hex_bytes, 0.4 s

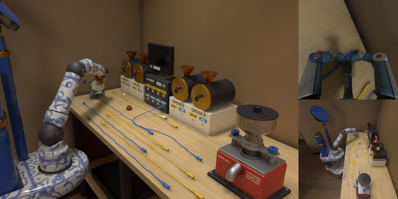R -386 590 1730, -36 79 50, 47 -31 83, 17, tips 0 -18 132, 14 8 132, -14 8 132. Base. Camera 599, 0 34 94, 100 1 0

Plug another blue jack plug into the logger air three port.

7F07F581D800800800F6D8008408047CF7DA80B8357DA80B800800800
